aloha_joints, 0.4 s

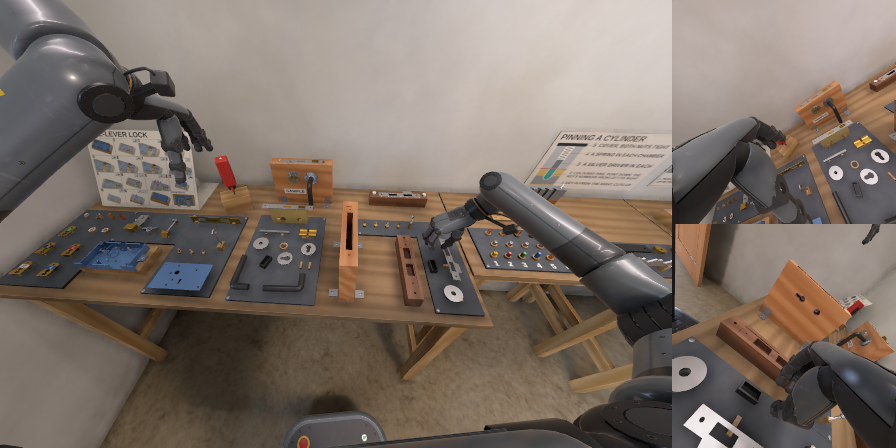R joints 27 65 -24 86 104 -79 -72, 545 -353 76, 1 0 -100, 12 99 0, 20, tips 16 29 124, 25 65 125, 6 65 125, -13 40 66. L joints 50 73 -18 123 70 -96 50, 554 247 389, 0 0 -100, -100 0 0, 96, tips 17 13 122, 29 -106 123, 6 -107 125, -18 -107 121. Torso joints 705. Base. Camera 131 -6 613, 70 -5 -71, -7 -100 0
[0.878, 1.269, -0.322, 2.140, 1.221, -1.674, 0.880, 1.00, 0.017, 0.013, 0.122, 0.029, -0.106, 0.123, 0.006, -0.107, 0.125, -0.018, -0.107, 0.121, 0.480, 1.137, -0.425, 1.510, 1.815, -1.376, -1.251, 0.21, 0.016, 0.029, 0.124, 0.025, 0.065, 0.125, 0.006, 0.065, 0.125, -0.013, 0.040, 0.066, 0.705, 0.000, 0.000, 0.000]

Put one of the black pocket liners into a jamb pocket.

[0.879, 1.268, -0.323, 2.140, 1.220, -1.674, 0.881, 1.00, 0.017, 0.013, 0.122, 0.029, -0.106, 0.123, 0.006, -0.107, 0.125, -0.018, -0.107, 0.121, 0.364, 1.205, -0.376, 1.657, 1.841, -1.324, -1.210, 0.21, 0.016, 0.029, 0.124, 0.025, 0.066, 0.126, 0.006, 0.065, 0.125, -0.013, 0.040, 0.066, 0.705, 0.000, 0.000, 0.000]
